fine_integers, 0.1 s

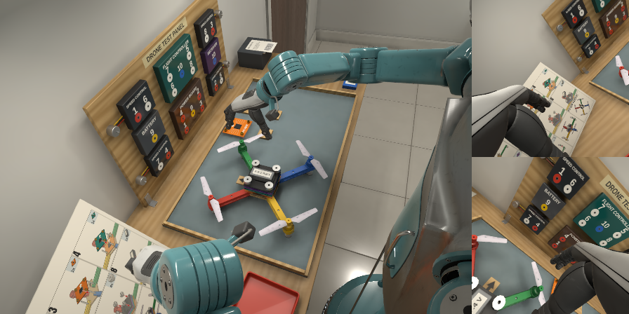R 553 -121 179, 0 0 -100, 100 0 0, 96, tips 15 -12 123, 21 106 124, 4 106 125. L 454 320 271, 0 0 -100, -100 0 0, 96, tips 15 12 123, 21 -106 124, 4 -106 125. Base. Camera 231 406 778, 38 -54 -75, -88 -47 -11
55318,-12136,17892,22202,22207,-32,9600,1502,-1199,12308,2121,10561,12426,403,10631,12534,45383,32043,27133,22205,-22199,28,9600,1521,1201,12309,2117,-10566,12424,411,-10619,12530,0,0,0

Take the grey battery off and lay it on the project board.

55357,-12330,17851,22219,22212,-13,9600,1500,-1198,12309,2123,10560,12426,403,10630,12534,45415,31843,27166,22209,-22208,-1,9600,1521,1201,12309,2117,-10566,12424,411,-10620,12530,-275,2658,17
